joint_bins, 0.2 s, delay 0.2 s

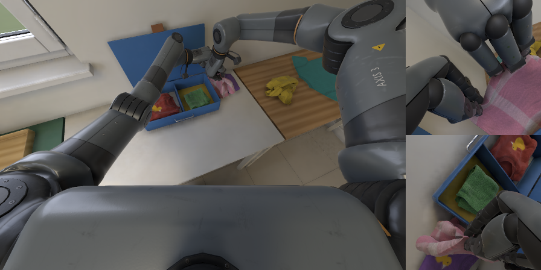R joints 95 36 -108 57 -64 54 102, 676 -90 180, 40 -47 -78, -15 81 -56, 0, tips 16 37 124, 24 52 125, 6 52 126, -13 48 121. L joints 59 7 -12 40 85 -52 -83, 764 -50 177, 38 -47 -80, -17 81 -56, 0, tips 15 -37 125, 24 -51 125, 6 -50 125, -13 -48 121. Torso joints 690. Base. Head 0 63. Camera 114 -1 645, 45 0 -89, 0 -100 0

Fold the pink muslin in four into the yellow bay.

124 123 131 128 130 124 129 0 128 128 128 128 128 128 128 128 128 128 128 128 117 135 125 145 121 125 138 0 128 128 128 128 128 128 128 128 128 128 128 128 128 128 128 128 128 128
